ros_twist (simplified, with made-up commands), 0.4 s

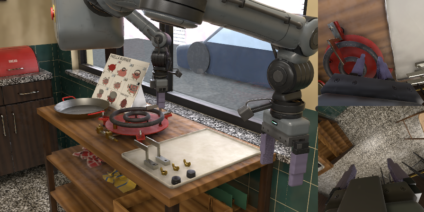R 336 -519 1117, 0 0 -100, 0 -100 0, 94. L 353 395 995, 0 0 -100, -13 -99 0, 36. Base. Camera -124 -1126 1484, 28 91 -30, 95 -30 -1

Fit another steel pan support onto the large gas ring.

right_twist: {linear: {x: 0.000, y: 0.000, z: 0.000}, angular: {x: 0.00, y: 0.00, z: 0.00}}
right_gripper: {position: 0.094}
left_twist: {linear: {x: -0.084, y: -0.266, z: -0.001}, angular: {x: 0.01, y: 0.01, z: -1.03}}
left_gripper: {position: 0.036}
cmd_vel: {linear: {x: 0.000, y: 0.000}, angular: {z: 0.000}}
